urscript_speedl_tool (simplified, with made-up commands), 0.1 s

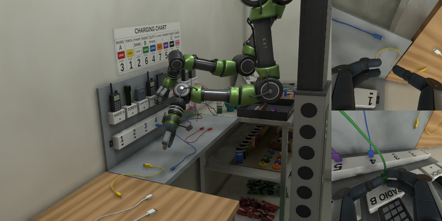R -63 428 1646, -52 83 -21, -26 -38 -89, 4, tips 0 -15 127, 12 7 131, -12 5 132. L -34 534 1321, -31 95 2, -21 -4 -98, 21, tips 0 20 129, 12 -18 131, -12 -19 131. Base. Camera 646, -2 27 96, 100 6 0

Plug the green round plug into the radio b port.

right: speedl(in_tool([-0.001, -0.007, 0.001, 0.26, 0.13, -0.13]), a=5)
right: rq_move(255)
right: set_thumb([0.000, 0.000, 0.000])
right: set_index([0.000, 0.000, 0.000])
right: set_middle([0.000, 0.000, 0.000])
left: speedl(in_tool([0.000, 0.000, 0.000, 0.00, 0.00, 0.00]), a=5)
left: rq_move(212)
left: set_thumb([0.000, 0.000, 0.000])
left: set_index([0.000, 0.000, 0.000])
left: set_middle([0.000, 0.000, 0.000])
set_base([0.000, 0.000, 0.00])
